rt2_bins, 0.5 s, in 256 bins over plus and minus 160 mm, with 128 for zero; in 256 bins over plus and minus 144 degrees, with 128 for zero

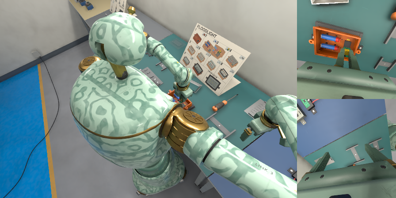R 310 -426 188, 0 1 -100, -85 53 0, 110. L 341 -43 90, 0 1 -100, -30 -96 -1, 14. Base. Camera -97 -331 855, 34 49 -81, 65 -74 -18

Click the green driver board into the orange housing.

0 128 128 128 128 128 128 0 127 125 119 128 128 128 255 128 128 128
